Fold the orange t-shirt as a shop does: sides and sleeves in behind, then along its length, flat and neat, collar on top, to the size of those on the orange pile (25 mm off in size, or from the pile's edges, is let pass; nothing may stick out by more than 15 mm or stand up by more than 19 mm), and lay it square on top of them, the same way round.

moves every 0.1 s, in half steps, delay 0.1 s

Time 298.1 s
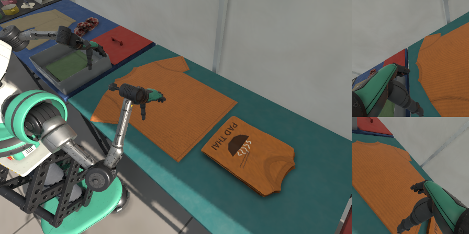C550 R463677409500600500543500590096t515488623i521606624m504606625r487607622l472604602e423686335 L391665481500600500457500410096t515512623i521394624m504394625r487393622l472396602e299632486

hold
B499498499
B498493496
B496487492
B494480488
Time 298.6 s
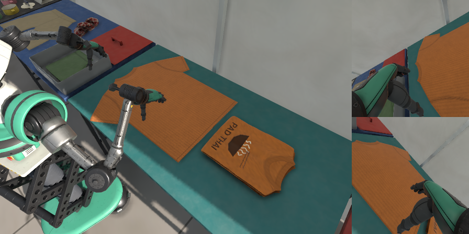C550 R463677407501600500543500590096t515488623i521606624m504606625r487607622l472604602e423686334 L392665480500600500456500410096t515512623i521394624m504394625r487393622l472396602e301632486

B492473484
B490466480
B488462477
B486458475
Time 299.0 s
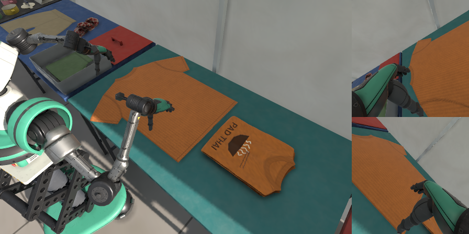C550 R474677392500600500548500588096t515488623i521606624m504606625r487607622l472604602e429686322 L406665468500600500452500412096t515512623i521394624m504394625r487393622l472396602e313632479

B485454473
B485451471
B484450470
B484450470
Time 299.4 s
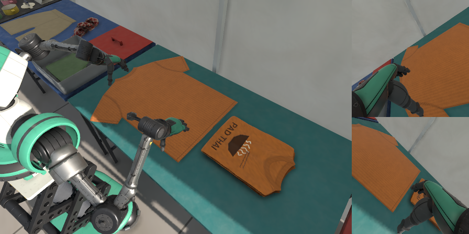C550 R488677366500600500554500584096t515488623i521606624m504606625r487607622l472604602e438686301 L427665447500600500445500416096t515512623i521394624m504394625r487393622l472396602e334632466

B484450470
B484451471
B485454472
B486457474
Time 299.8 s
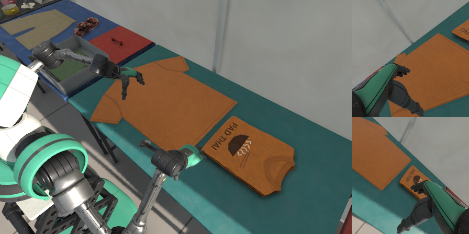C550 R502677336500600500561500579096t515488623i521606624m504606625r487607622l472604602e446686276 L447665423500600500438500421096t515512623i521394624m504394625r487393622l472396602e356632449

B488461477
B489466480
R498498502 B492472483
B494479487
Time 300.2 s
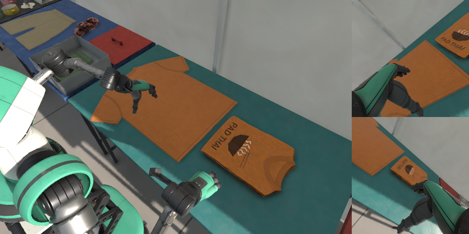C550 R510677313500600500566500575096t515488623i521606624m504606625r487607622l472604602e451686256 L461665403500600500433500425096t515512623i521394624m504394625r487393622l472396602e373631435

B496485491
B497492495
hold
hold
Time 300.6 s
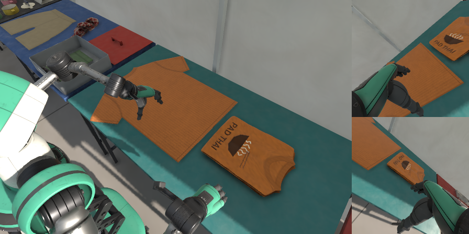C550 R513677305500600500568500574096t515488623i521606624m504606625r487607622l472604602e452686247 L466665396500600500432500427096t515512623i521394624m504394625r487393622l472396602e380632428

hold
hold
hold
hold
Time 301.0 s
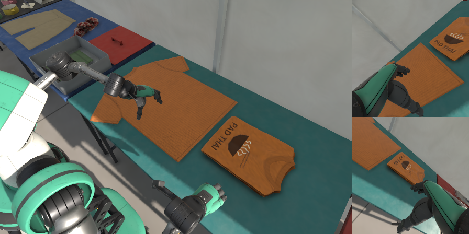C550 R512677306500600500568500574096t515488623i521606624m504606625r487607622l472604602e452686247 L465665396500600500432500427096t515512623i521394624m504394625r487393622l472396602e380632428

hold
hold
R500496500 L500498500
R498486500e503496508 L498484498e505516497
R498468498e502484512 L498466498e509522491
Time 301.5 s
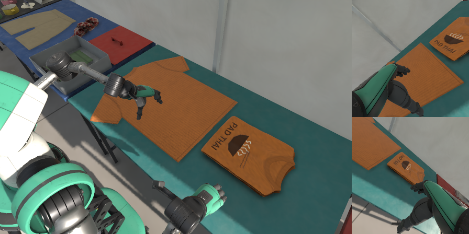C550 R512677306500600500568500574096t515488623i521606624m504606625r487607622l472604602e452686247 L465665396500600500432500427096t515512623i521394624m504394625r487393622l472396602e380632428

R498450498502500498500e504468515 L498450498502500498500e508516483
R498444498e507458511 L496444497e509508479
R498448500500500500500e507458509 L498448500e507504477
R500454502e505460509 L500456500e505500477
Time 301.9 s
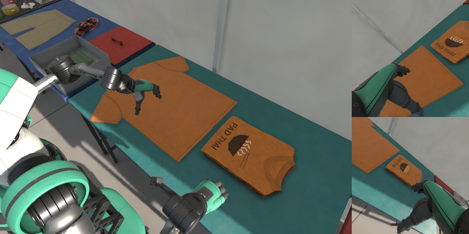C550 R512668305501600501568499574096t515488623i521606624m504606625r487607622l472604602e454681250 L465655396501600501432501427096t515512623i521394624m504394625r487393622l472396602e381634425

R502460502e501462508 L502464502e505500477
R502470502e495468507 L502474502500500502500e504506474
R500488500498500502500e493482507 Le505520477
hold
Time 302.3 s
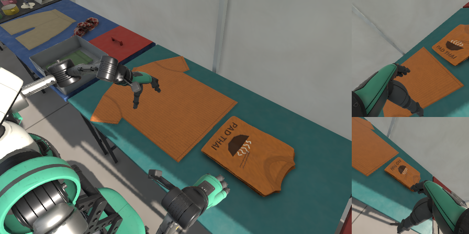C550 R512660306501600501568499574096t515488623i521606624m504606625r487607622l472604602e454673251 L465647396500600500432500427096t515512623i521394624m504394625r487393622l472396602e382635421

hold
R502498502 L502500500
hold
hold
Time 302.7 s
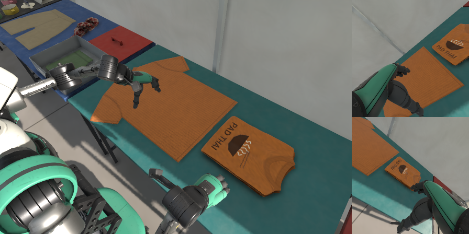C550 R512660306500600500568500574096t515488623i521606624m504606625r487607622l472604602e453672252 L465648396500600500432500427096t515512623i521394624m504394625r487393622l472396602e383637419

R494500515t500505501i500495501m500495500r500495500l500497502e497492492 L482500512t500495501i500505501m500505500r500505500l500503502e481500518
R489504533t500510501i500490501m500489500r500489500l500492504e499484482 L464504525t500490501i500510501m500511500r500511500l500508504e463494535
R483508546t500511501i500488501m500488500r500488500l500491504e500484486 L450510539t500489501i500512501m500512500r500512500l500509505e444486551
R481510550t500513500i500488500m500488500r500488500l501492504e505492495 L446514543498500500500t500487500i500512500m500512500r500512500l501508504e436480554
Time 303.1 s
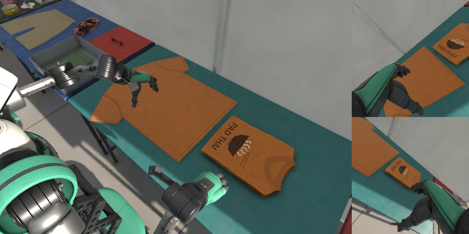C550 R512660309500600500568500574093t515493624i521600625m504602625r488602622l472601604e453670250 L462648398500600501432501427093t515507624i521400625m504399625r488398622l472399604e380637422

R482512554t500512500i500489500m500488500r500488500l501494503 L441514544t500488500i500511500m500512500r500512500l501507503e430482551
R482516558t500512500i500489500m500488500r500488500l500491503 L437520546t500488500i500511500m500512500r500512500l501509502e427498544
R481518562t500513500i500489500m500488500r500488500l500489502 L433522545t500487500i500512500m500512500r500512500l500512502
R479522564500500498500t500501500i500498500m500496500r500495500l500492501 L429528547500498502500t500499500i500502500m500504500r500505500l500508500
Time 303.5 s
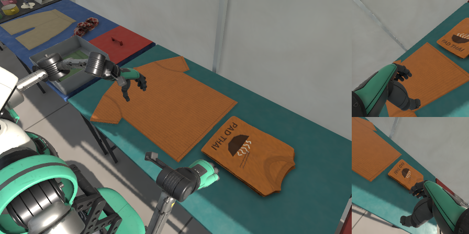C550 R508663320500600499568501574063t515508624i521585626m504586625r488586622l473591609e455669250 L451652407501600500432500427063t515492624i521415626m504414625r488414622l473410609e366634432

R479526566t500511499i500495499m500498499r500496500l500495499 L425532548t500488499i500505499m500502499r500505500l500506500
R478530568t500499500i500498500m500498500r500498500l499504498 L424536550t499500500i500502500m500502500r500502500l500501500
R480534570t500503500i500495500m500495500r500496500l499503498 L423540548t500497500i500505500m500505500r500504500l500504500
R480536568t500502500i500496500l499501499e517500521 L423544546t500499500i500503500r500503500
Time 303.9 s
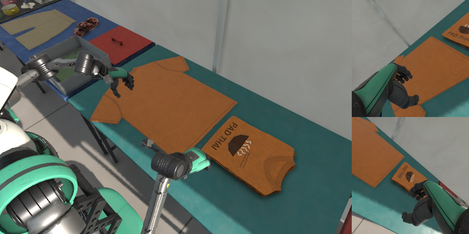C550 R504668333500600499568500574047t515517624i521579625m504580625r488579622l473580611e458666251 L436658417500600500432500426047t515482624i521422625m504420625r488421622l473419609e348639438

R481538566t501510499i500495500m500499500l500495499e516508527 L423548544t501490499i500505500m500501500
R479542566t502526495i500488498m500495499r500499500 L423552542500498500500t502475495i500512498m500504499
R481544564t500501500i500499500m500499500l500498500 L424554540t500498500i500502500m500501500
R483544562t499493501i500503500l500499500 L426554536t499507501i500497500
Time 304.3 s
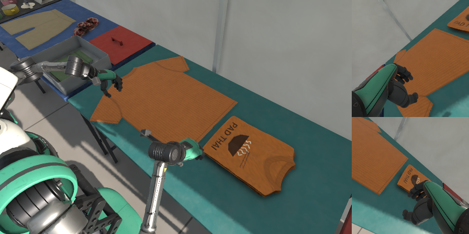C550 R499676347500600500567500574033t516526623i521572625m504576625r488576622l472578609e462666256 L421668426500600500433500426033t516474623i521428625m504424625r488424622l473422609e327643439

R484546558502498498500 L431556533
R484548556 L433560529
R485550552 L436564523
R485552548500500500500 L437566519
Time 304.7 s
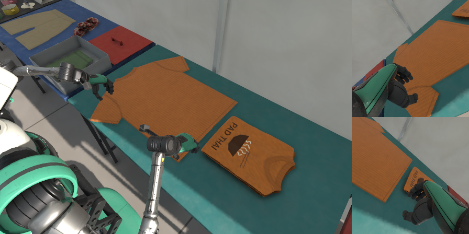C550 R496686359500600500567500574040t515519624i521575625m504575625r488576622l472577609e464669263 L406680433500600500433500426040t515480624i521425625m504425625r488424622l473422609e306643435

R488556543 L441568516
R489556539 L445568515
R491556535 L450568511
R491554533 L454566508
